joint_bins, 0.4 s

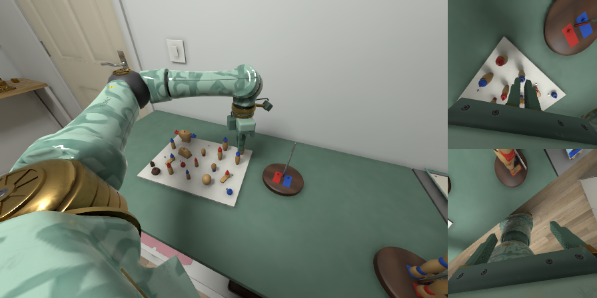R joints 135 44 -81 124 -100 126 -139, 379 -161 262, 0 0 -100, 0 -100 0, 110. L joints 116 63 -97 103 131 -110 44, 524 342 98, -1 0 -100, -53 -85 1, 10. Torso joints 181. Base. Head 48 40. Camera 198 63 442, 51 57 -64, 74 -67 0

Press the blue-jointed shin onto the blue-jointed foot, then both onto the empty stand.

128 128 128 128 128 128 128 255 117 128 128 129 115 140 122 23 128 128 128 128 128 128
